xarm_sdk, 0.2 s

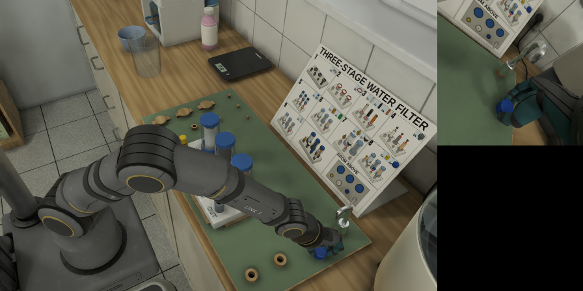R 531 -242 31, 0 0 -100, 94 -34 0, 24, tips 13 22 104, 18 58 105, 3 59 105. Base. Camera 133 -490 822, 32 61 -72, 89 -46 -1
arm.set_servo_cartesian([531.2, -241.6, 30.9, -179.9, -0.1, 70.0])
arm.set_gripper_position(254)
arm.move_thumb(12.8, 21.7, 104.1)
arm.move_index(18.0, 58.2, 105.3)
arm.move_middle(3.2, 58.6, 104.9)
base.move(0.0, 0.0, 0.0)

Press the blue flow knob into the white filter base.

arm.set_servo_cartesian([531.2, -241.6, 49.2, -179.9, -0.1, 70.0])
arm.set_gripper_position(86)
arm.move_thumb(14.8, 37.6, 99.7)
arm.move_index(17.8, 47.7, 102.6)
arm.move_middle(3.7, 52.7, 103.1)
base.move(0.0, -0.2, 0.0)
